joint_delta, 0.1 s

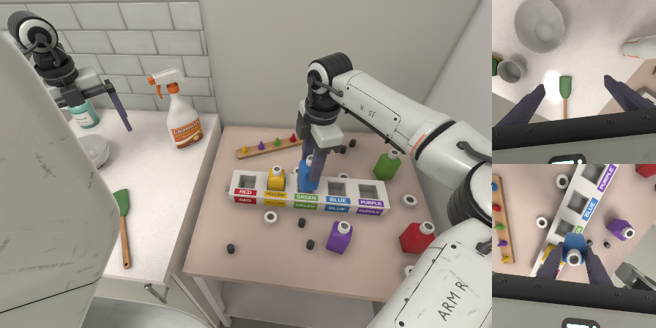R joints 113 42 -109 81 -72 90 -72, 528 -272 1027, -1 0 -100, -95 -31 1, 45. L joints 110 38 -92 73 -78 104 -104, 537 262 1098, 0 0 -100, 64 -77 0, 128. Torso joints 370. Base. Camera 98 -192 1538, 64 12 -76, 12 -99 -6

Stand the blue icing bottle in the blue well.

R488519492434485503502497 B500500500
